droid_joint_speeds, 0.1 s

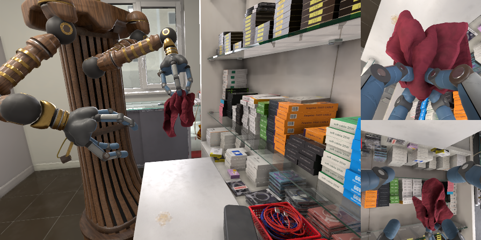R joints 90 50 -93 98 109 -69 -121, 612 -317 1065, 25 85 -47, -59 52 62, 109, tips 0 -65 179, 64 0 178, 0 64 178, -64 0 179. L joints -81 65 82 122 -46 -97 -82, 643 -38 1186, 40 -26 -88, -51 74 -45, 16, tips 0 18 179, 21 -2 179, 0 -18 181, -18 3 179. Torso joints 518. Camera 1159 -672 1273, -61 75 -24, 78 62 -4

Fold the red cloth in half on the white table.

[0.08, -0.03, -0.03, -0.02, 0.06, -0.18, -0.14, 0.44, 0.000, 0.000, 0.000, 0.000, 0.000, 0.000, 0.000, 0.000, 0.000, 0.000, 0.000, 0.000, 0.01, 0.00, -0.07, -0.07, -0.01, 0.04, 0.00, 1.00, 0.000, 0.000, 0.000, 0.000, 0.000, 0.000, 0.000, 0.000, 0.000, 0.000, 0.000, 0.000, 0.000]
